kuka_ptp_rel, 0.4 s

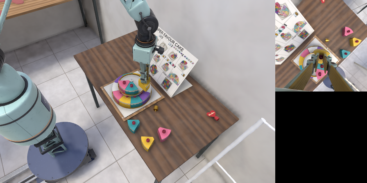R joints 23 36 115 -3 28 33, 660 -282 224, 0 -3 -100, -81 -59 1, 18. Torso joints 201. Base. Camera 265 -797 971, 33 49 -80, 83 -56 0

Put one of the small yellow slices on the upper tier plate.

PTP_REL {A1 -2.63, A2 -0.83, A3 1.30, A4 0.13, A5 -0.56, A6 7.58}
GRIP(12.1)
